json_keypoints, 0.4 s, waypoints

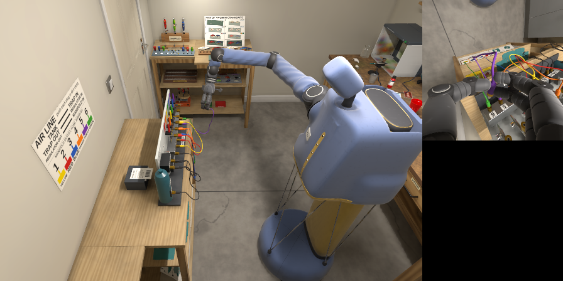R 671 -510 1000, 18 46 -87, 22 84 49, 4, tips 0 -15 157, 15 10 160, -15 12 160. Base. Camera 657 935 2076, -1 -73 -69, -100 1 0
{"arm": {"points": [649.9, -565.2, 1104.1, 668.6, -520.2, 993.8, 673.7, -500.3, 1005.3], "thumb": [0.0, -14.7, 157.5], "index": [15.2, 10.3, 160.3], "middle": [-15.2, 12.4, 160.0]}, "base": [0.0, 0.0, 0.000]}

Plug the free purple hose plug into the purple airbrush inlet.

{"arm": {"points": [656.0, -560.2, 1118.5, 673.1, -518.7, 1006.8, 676.7, -501.1, 1015.6], "thumb": [0.0, 1.4, 147.0], "index": [15.2, -4.9, 150.9], "middle": [-15.2, -2.7, 151.3]}, "base": [-0.1, 0.0, 0.000]}
